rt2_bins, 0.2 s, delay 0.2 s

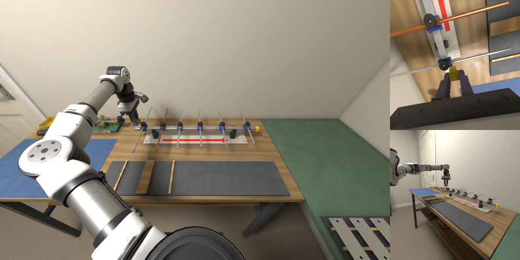R 794 289 939, -1 -2 -100, -100 0 1, 21. Base. Head 0 42. Camera 254 0 1367, 74 0 -67, 0 -100 0

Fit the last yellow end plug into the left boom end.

0 132 138 103 128 128 128 228 128 128 128 128 128
